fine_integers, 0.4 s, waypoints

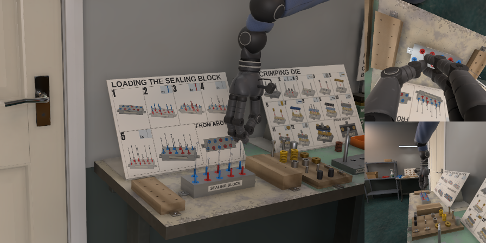R 696 -107 150, -1 10 -100, 28 95 9, 0, tips 0 -7 176, 15 6 178, -15 5 177. Base. Camera 167 1181 559, 47 -84 -26, -87 -50 3
69629,-10709,14973,-4447,-30868,-1505,0,0,-688,17565,1517,584,17777,-1517,487,17747,0,0,0

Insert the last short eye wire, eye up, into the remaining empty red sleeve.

69773,-10764,12070,-4434,-30697,-1520,0,0,-138,17337,1517,117,17617,-1517,59,17599,1,2,-1
